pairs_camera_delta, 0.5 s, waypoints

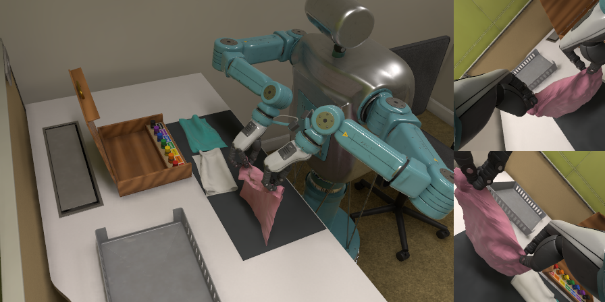R 56 39 1141, 1 76 65, -87 33 -38, 6, tips 15 32 124, 18 46 124, 4 62 124. L 126 84 1009, -2 73 69, 93 -23 27, 0, tips 12 -46 121, 21 -48 124, 4 -54 124. Base. Camera 955, 5 -76 -65

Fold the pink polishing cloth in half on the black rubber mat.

R: position x=+33 y=-12 z=+10 rotation rx=+2.2 ry=+2.2 rz=-2.9 grip=-6 thumb thumb_x=+1 thumb_y=+13 thumb_z=-4 index index_x=+2 index_y=-9 index_z=-4 middle middle_x=+0 middle_y=+0 middle_z=+0 | L: position x=+37 y=-14 z=+12 rotation rx=+1.7 ry=+2.5 rz=-2.8 thumb thumb_x=+6 thumb_y=-21 thumb_z=-11 index index_x=-2 index_y=+15 index_z=-8 middle middle_x=+0 middle_y=+8 middle_z=-4 | base forward=+0 left=+0 turn_left=+0.0
